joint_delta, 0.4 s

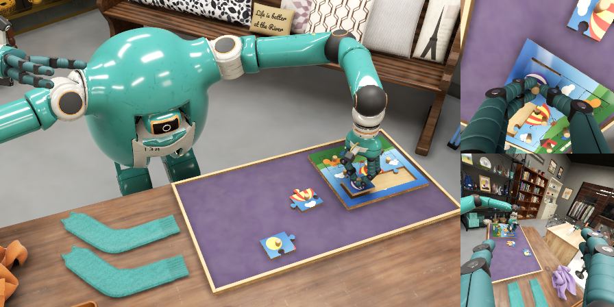R joints 44 88 51 119 -53 63 -107, 368 -234 439, 53 84 -12, 81 -46 36, 126, tips 0 -75 146, 12 74 147, -12 74 147. L joints 104 86 -69 90 -83 91 -128, 553 387 58, 6 2 -100, -92 -39 -6, 2, tips 0 11 145, 12 -8 147, -12 -9 146. Torso joints 377. Base. Camera 1187 -259 873, -69 31 -65, 42 91 -2

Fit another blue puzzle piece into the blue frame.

L497500500502499497502498t500495498i500503499m500504498 B500500500
